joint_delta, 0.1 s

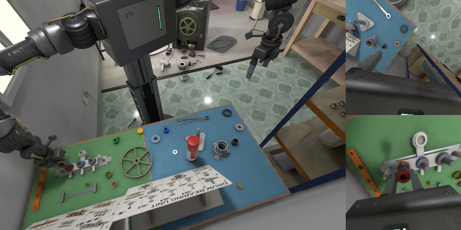R joints 74 93 -126 94 -39 -3 112, 215 -662 86, 0 0 -100, 39 92 0, 33. L joints 118 31 -121 93 -73 23 149, 564 287 384, 0 0 -100, 0 100 0, 110. Torso joints 937. Base. Camera 803 -338 852, -49 32 -81, 61 79 -6

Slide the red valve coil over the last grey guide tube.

R493491493492515503503467 B500500500
